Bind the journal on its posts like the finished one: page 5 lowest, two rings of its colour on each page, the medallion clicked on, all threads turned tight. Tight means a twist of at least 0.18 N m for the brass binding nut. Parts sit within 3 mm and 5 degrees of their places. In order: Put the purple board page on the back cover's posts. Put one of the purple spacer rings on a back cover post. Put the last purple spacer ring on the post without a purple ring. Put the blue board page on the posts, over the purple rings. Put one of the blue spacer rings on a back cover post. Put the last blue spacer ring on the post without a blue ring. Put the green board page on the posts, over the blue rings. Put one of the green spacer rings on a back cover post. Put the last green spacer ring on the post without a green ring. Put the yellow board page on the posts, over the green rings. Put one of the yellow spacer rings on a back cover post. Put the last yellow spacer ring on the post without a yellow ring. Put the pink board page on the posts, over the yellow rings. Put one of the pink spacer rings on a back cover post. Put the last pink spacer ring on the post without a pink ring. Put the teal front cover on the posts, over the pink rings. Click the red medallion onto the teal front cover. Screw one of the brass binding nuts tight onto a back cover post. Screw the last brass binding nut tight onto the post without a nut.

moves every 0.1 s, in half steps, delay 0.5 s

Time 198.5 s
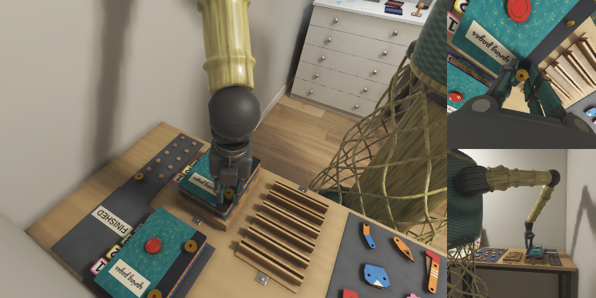C546 R501617328501600501599499489022e496474412

R500500500501604501500e507484482
R500500500501604501500
R501502499503606500500
R501502499503606500500e511480469
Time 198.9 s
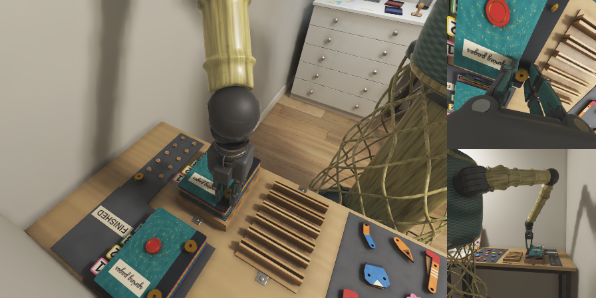C546 R501617328501600500582499443022e497470409

R501502499504606501500e512480467
R501502499504606501500
R501502499501606501500e517476463
R501502499501608501500
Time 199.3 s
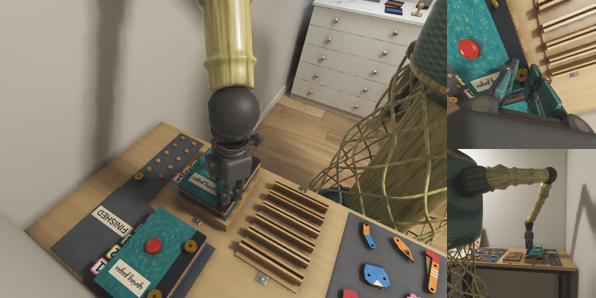C546 R501617328501600500519499402022e499466404

R501502499503608500500e521474456
R501502499503608500500e525474449
R501502499501610501500e528474446
R501502499503612503500
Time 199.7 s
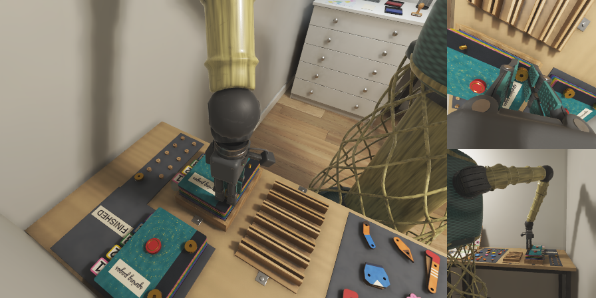C546 R501618328501600500443500418022e502461397

R501502499503612500500
R501502499503612500500e536476440
R501502499501612501500
R500502500501612501500
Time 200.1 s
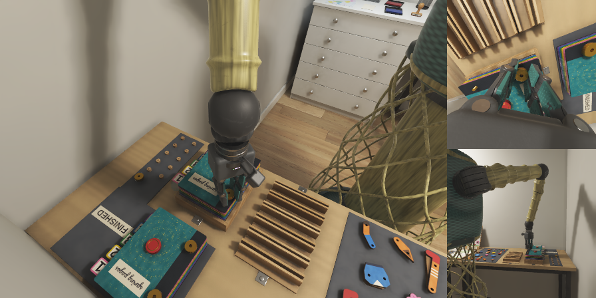C546 R502618328501600500401500485022e506455388

R500502500504612501500e536490443
R500502500504612501500
R500502500501612501500
R500502500501612501500
